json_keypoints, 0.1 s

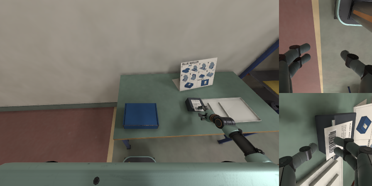R 491 -512 884, 69 -3 -72, 72 -4 69, 32, tips 0 -25 145, 12 23 146, -12 24 147. L -145 287 702, -24 0 -97, 0 -100 0, 60, tips 0 39 145, 12 -38 147, -12 -38 147. Base. Head 0 52. Camera 124 -1 1596, 62 0 -78, 0 -100 0
{"right": {"points": [407.9, -508.4, 970.3, 472.7, -511.1, 866.1, 509.8, -513.0, 902.0], "thumb": [0.0, -25.0, 145.3], "index": [11.5, 23.5, 146.2], "middle": [-11.5, 24.0, 146.6]}, "left": {"points": [-116.1, 286.5, 818.2, -144.9, 246.8, 701.7, -144.9, 326.4, 701.7], "thumb": [0.0, 38.9, 145.3], "index": [11.5, -37.7, 146.8], "middle": [-11.5, -38.0, 147.0]}, "base": [0.0, 0.0, 0.000], "head": [0.000, 0.900]}

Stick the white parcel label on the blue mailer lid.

{"right": {"points": [427.9, -508.7, 967.6, 492.6, -511.7, 863.3, 529.7, -513.7, 899.2], "thumb": [0.0, -25.1, 145.3], "index": [11.5, 23.6, 146.1], "middle": [-11.5, 24.1, 146.5]}, "left": {"points": [-115.9, 286.5, 818.3, -144.8, 246.8, 701.8, -144.7, 326.4, 701.8], "thumb": [0.0, 39.3, 145.6], "index": [11.5, -37.9, 146.8], "middle": [-11.5, -38.3, 147.0]}, "base": [0.0, -0.1, 0.000], "head": [-0.002, 0.899]}
